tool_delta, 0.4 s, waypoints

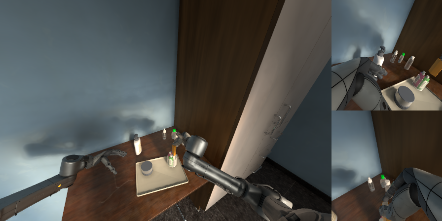R 59 513 518, -58 75 31, 48 0 88, 2, tips 16 37 134, 18 62 135, 7 49 68, -11 46 60. L -273 600 442, 81 57 -9, -10 -1 -99, 104, tips 9 10 133, 25 -112 135, 6 -113 135, -11 -113 131. Base. Camera 742, 0 48 87, 100 0 0

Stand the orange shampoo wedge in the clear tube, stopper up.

R491515506496500504498t501516494i502484494m500500500r500500500 L500500500 B500500500
